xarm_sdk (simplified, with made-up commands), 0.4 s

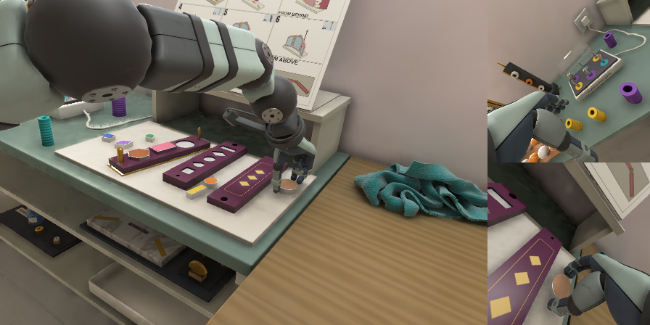R 529 -584 786, -1 1 -100, 92 -40 -1, 49, tips 13 8 105, 20 70 105, 5 70 105, -8 34 55. L 485 241 932, 0 0 -100, -100 0 0, 81, tips 13 10 103, 18 -89 104, 3 -89 105, -11 -90 102. Base. Camera -48 -674 1096, 86 27 -43, 34 -94 9
right.set_servo_cartesian([528.8, -584.4, 786.5, -179.5, -0.2, 66.3])
right.set_gripper_position(519)
right.move_thumb(13.0, 8.4, 104.7)
right.move_index(20.1, 70.5, 105.2)
right.move_middle(5.4, 69.9, 105.2)
right.move_ring(-8.2, 33.9, 55.2)
left.set_servo_cartesian([484.9, 241.2, 931.6, 179.9, 0.1, -90.0])
left.set_gripper_position(850)
left.move_thumb(12.6, 10.3, 103.3)
left.move_index(17.7, -89.0, 104.3)
left.move_middle(3.4, -89.5, 105.3)
left.move_ring(-10.5, -90.1, 102.1)
base.move(0.0, 0.0, 0.0)

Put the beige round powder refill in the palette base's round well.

right.set_servo_cartesian([529.4, -583.8, 783.7, -179.6, -0.2, 66.3])
right.set_gripper_position(390)
right.move_thumb(12.1, 15.0, 104.5)
right.move_index(20.1, 63.5, 105.2)
right.move_middle(5.4, 63.3, 105.0)
right.move_ring(-8.2, 33.9, 56.2)
left.set_servo_cartesian([484.7, 241.0, 931.8, 179.9, 0.0, -90.0])
base.move(0.1, 0.1, 0.0)
